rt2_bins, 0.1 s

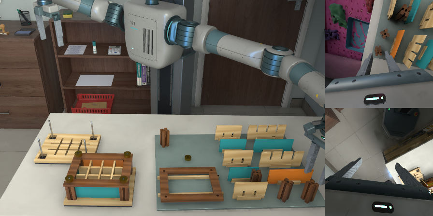R 453 -269 311, 0 0 -100, 0 100 0, 128. L 338 929 116, 0 0 -100, -44 -90 0, 46. Base. Camera 1204 1005 801, -66 -53 -52, -63 77 1

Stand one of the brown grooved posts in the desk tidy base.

0 128 128 128 128 128 128 0 128 128 124 128 128 128 164 128 128 128
